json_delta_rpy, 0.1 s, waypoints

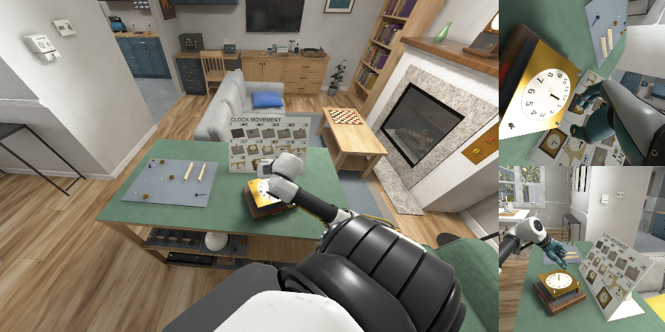R 382 -406 162, 25 -68 -69, 73 60 -33, 38, tips 15 20 125, 24 73 125, 6 73 125, -10 40 66, -21 39 60. Base. Head -35 46. Camera 56 -52 698, 57 -40 -72, -58 -81 0

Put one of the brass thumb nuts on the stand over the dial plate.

{"arm": {"position": {"x": 83.1, "y": 23.7, "z": 25.0}, "rotation": {"roll": 34.3, "pitch": 1.3, "yaw": -34.0}, "thumb": {"thumb_x": 0.1, "thumb_y": -0.2, "thumb_z": 0.0}, "middle": {"middle_x": -0.1, "middle_y": -0.4, "middle_z": -0.1}, "ring": {"ring_x": -0.1, "ring_y": 0.2, "ring_z": -0.2}, "little": {"little_x": 0.3, "little_y": -0.1, "little_z": 0.1}}, "base": {"forward": -0.4, "left": -0.4, "turn_left": -0.1}}
